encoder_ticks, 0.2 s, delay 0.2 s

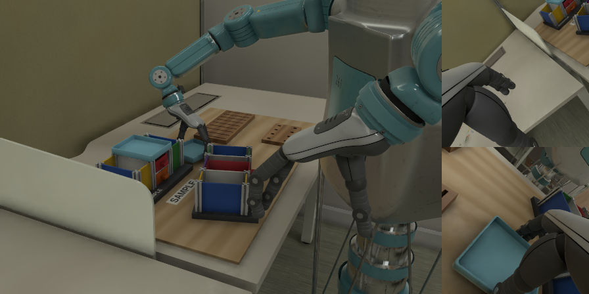R joints 82 50 -109 60 126 -83 -137, 426 -379 782, 0 0 -100, -73 69 0, 96, tips 15 -9 124, 21 104 125, 4 102 125. L joints 51 119 -52 139 106 -35 -8, 329 362 1021, 0 0 -100, -87 50 0, 96, tips 15 12 123, 21 -106 124, 4 -106 125. Torso joints 294. Base. Camera 482 743 1278, -11 -91 -40, -99 12 2
2978,2614,804,2729,3486,1108,485,96,15,-9,124,21,104,125,4,102,125,2632,3405,1462,3627,3259,1646,1954,96,15,12,123,21,-106,124,4,-106,125,294,0,0,2048

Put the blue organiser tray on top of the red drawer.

3059,2692,831,2878,3470,1082,612,82,15,5,127,21,97,127,4,95,126,2632,3406,1461,3627,3259,1646,1954,96,15,12,123,21,-106,124,4,-106,125,294,0,0,2048
